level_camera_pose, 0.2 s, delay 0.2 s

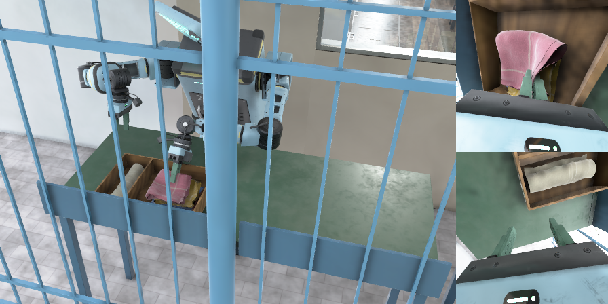R -410 1002 1569, -5 98 -17, -27 -18 -95, 69. L -200 1118 1411, -23 79 -56, 29 61 74, 4. Base. Camera 1170, 0 58 82, 100 0 0
R397751642495598483473482405069 L450780603477579444529561574004 B500500500

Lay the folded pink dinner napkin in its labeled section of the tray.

L452780602478579443528561574005
